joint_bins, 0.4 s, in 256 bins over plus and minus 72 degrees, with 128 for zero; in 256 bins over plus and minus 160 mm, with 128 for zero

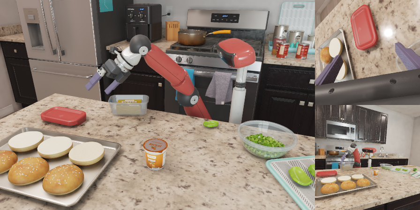R joints -63 25 -10 25 -16 89 -118, 426 449 1040, 64 31 -70, -5 -89 -45, 110. Torso joints 186. Camera -106 1186 1369, 34 -85 -41, -93 -37 0

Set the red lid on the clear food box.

115 132 120 150 99 103 108 254 128
